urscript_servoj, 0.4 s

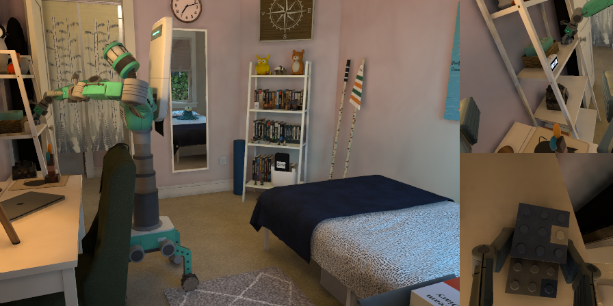R joints 123 56 30 64 102 35 30, 665 -706 552, 58 -27 -77, -41 -91 1, 47. L joints 147 74 46 139 -11 -3 113, 410 170 779, 47 -88 -7, -88 -47 -7, 116. Torso joints 323. Base. Camera 304 2173 867, -36 -91 -21, -93 37 0
servoj([2.1542, 0.9766, 0.5202, 1.1145, 1.7734, 0.6089, 0.5171]) # right
rq_move(152) # right
servoj([2.5642, 1.2990, 0.7941, 2.4305, -0.1876, -0.0541, 1.9792]) # left
rq_move(0) # left
set_torso([0.323])
set_base([0.000, 0.000, 0.0000])

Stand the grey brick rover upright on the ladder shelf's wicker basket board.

servoj([2.1531, 0.9719, 0.5145, 1.1154, 1.7691, 0.6087, 0.5343]) # right
rq_move(100) # right
servoj([2.5612, 1.2980, 0.7968, 2.4295, -0.1871, -0.0538, 1.9789]) # left
set_base([0.000, 0.000, 0.0003])
